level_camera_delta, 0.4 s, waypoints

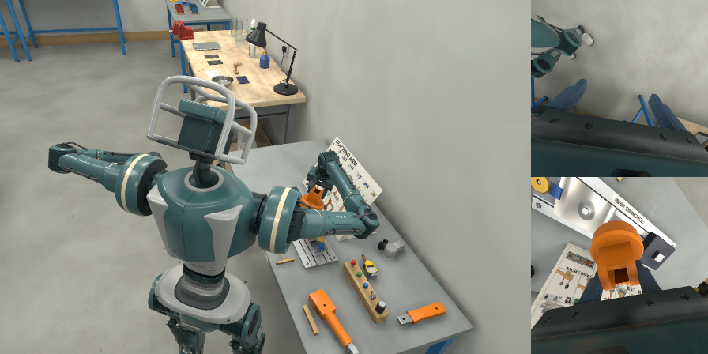R 261 981 1144, -6 98 21, -89 -14 43, 52. L -380 1026 1100, 0 100 0, -46 0 89, 110. Base. Camera 1956, 3 62 78, 100 -5 0

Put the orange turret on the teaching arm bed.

R450510580519445490490 L500501500500500500500 B500500500
